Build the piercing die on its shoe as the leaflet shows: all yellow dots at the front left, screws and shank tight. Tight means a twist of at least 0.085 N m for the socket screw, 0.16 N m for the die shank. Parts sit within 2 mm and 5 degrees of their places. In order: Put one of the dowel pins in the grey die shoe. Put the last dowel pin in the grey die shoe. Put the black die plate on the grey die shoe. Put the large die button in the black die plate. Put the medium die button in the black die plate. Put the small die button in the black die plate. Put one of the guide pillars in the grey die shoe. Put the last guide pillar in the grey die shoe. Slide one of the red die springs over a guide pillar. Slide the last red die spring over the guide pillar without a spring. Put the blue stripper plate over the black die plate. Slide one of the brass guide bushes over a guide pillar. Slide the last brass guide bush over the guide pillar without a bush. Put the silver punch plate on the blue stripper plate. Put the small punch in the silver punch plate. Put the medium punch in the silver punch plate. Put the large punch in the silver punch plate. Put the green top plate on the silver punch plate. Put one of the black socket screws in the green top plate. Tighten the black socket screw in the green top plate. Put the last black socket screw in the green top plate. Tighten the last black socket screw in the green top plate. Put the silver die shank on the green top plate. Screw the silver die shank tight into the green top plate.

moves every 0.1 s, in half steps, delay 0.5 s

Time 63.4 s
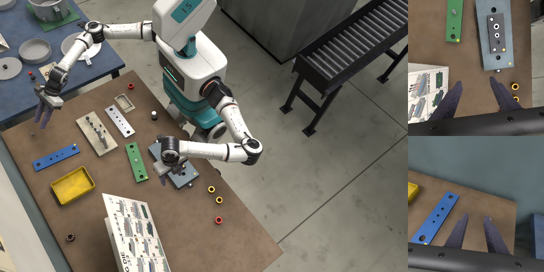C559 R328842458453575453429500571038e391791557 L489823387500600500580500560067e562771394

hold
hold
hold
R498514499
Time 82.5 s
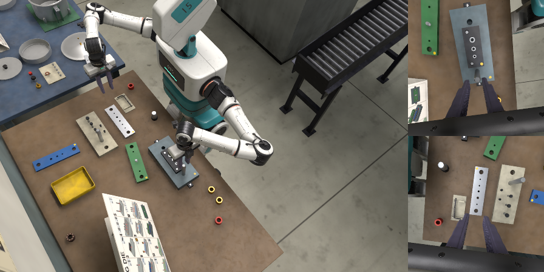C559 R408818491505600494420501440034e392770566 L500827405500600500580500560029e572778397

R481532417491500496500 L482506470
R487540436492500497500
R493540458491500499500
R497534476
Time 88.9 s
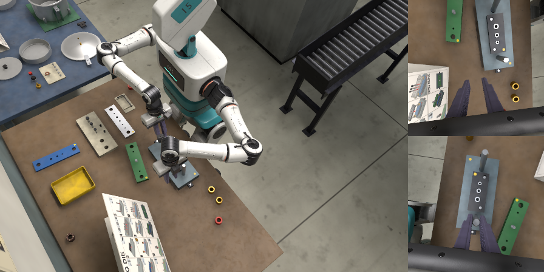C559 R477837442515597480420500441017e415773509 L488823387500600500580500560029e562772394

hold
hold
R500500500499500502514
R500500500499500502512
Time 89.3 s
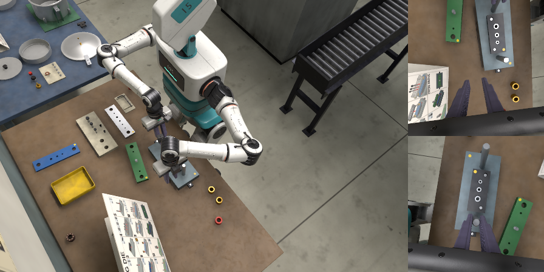C559 R477842442515597480420500441017e414775509 L488823387500600500580500560029e562772394

R500498500500500500500
hold
hold
R499500502
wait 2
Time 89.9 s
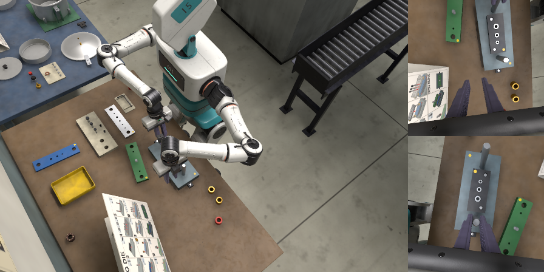C559 R477842442514597480420500441017e414775509 L489823387500600500580500560029e562772394

hold
R500482500
R499460502500500500526
R495436511497492498500
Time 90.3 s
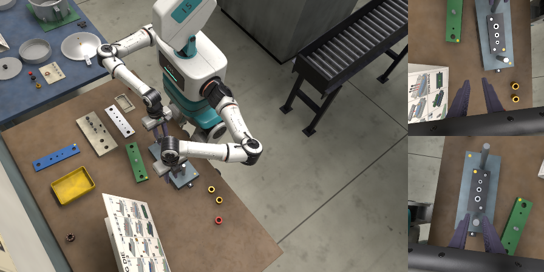C559 R477842442515597480420500441029e414775509 L489823387500600500580500560029e562772394

R487424525493484495500
R471440551492480494500
R458470576493476493500
R452494588494474491500
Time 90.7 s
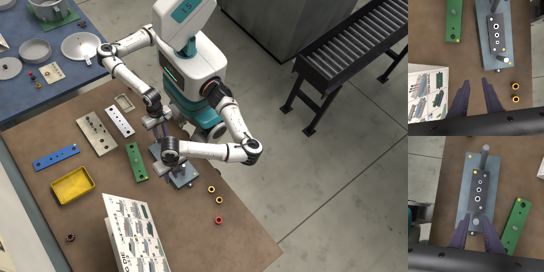C559 R476838442515597480420500441029e414773510 L488823387500600500580500560029e562772394

R449508592494474491500
R450516590493474490500
R452520591495474489500
R451522593495474489500
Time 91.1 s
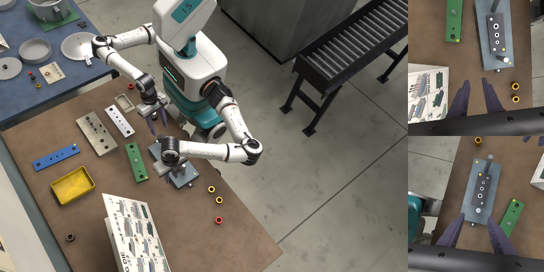C559 R471825452522595477429499430055e405771522 L489823387500600500580500560029e562772394

R449522592495472489500
R449522592495472489500
R449520592498474489500
R449520592498474489500e515522609
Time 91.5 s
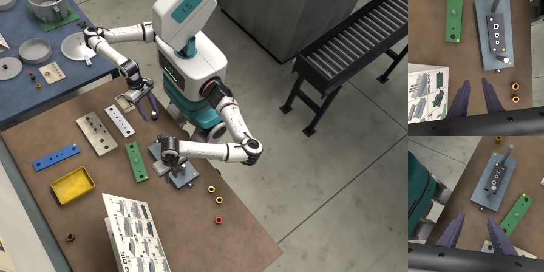C559 R461827469532592476442499419055e395778540 L488823387500600500580500560029e562772394

R449522592498472489500e521514601
R446522592498472489500
R443522590499474487500
R443522590499474487500
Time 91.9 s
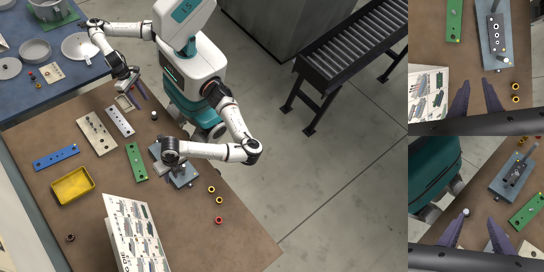C559 R450831489543588479459499409055e390789566 L488823387500600500580500560029e562772394

R445526591501474488500
R447534588501472488500
R452544584501472488500
R466552572503476490500
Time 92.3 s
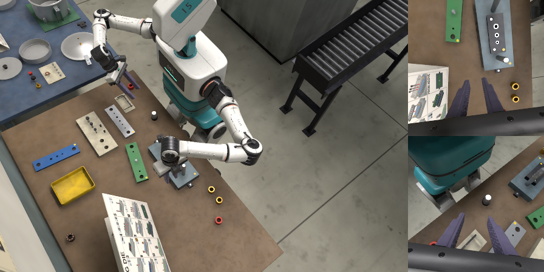C559 R436836511555582488480499402055e396794593 L489823387500600500580500560029e562772394

R482554556503480492500
R493548537503486495500
R501536523502490497500
R502520511501494498500
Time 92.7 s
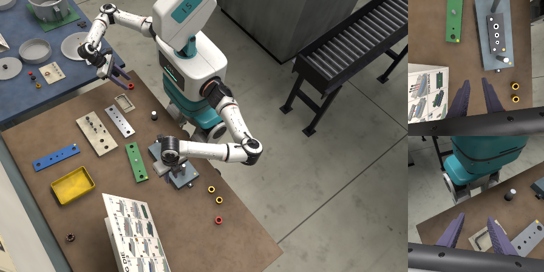C559 R425843530564577499499499400055e402796603 L488823387500600500580500560029e562772394

hold
hold
hold
R512514501
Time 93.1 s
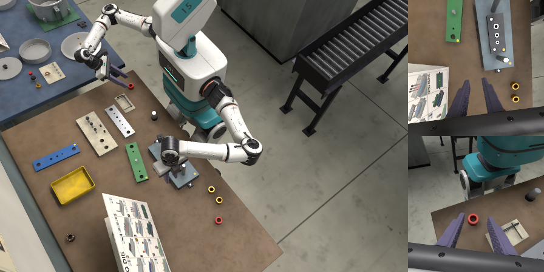C559 R423853538568573507511500401055e403798604 L488823387500600500580500560029e562772394

R523528502e504500505
R525540503e504502505
R518542503
R510528503
hold
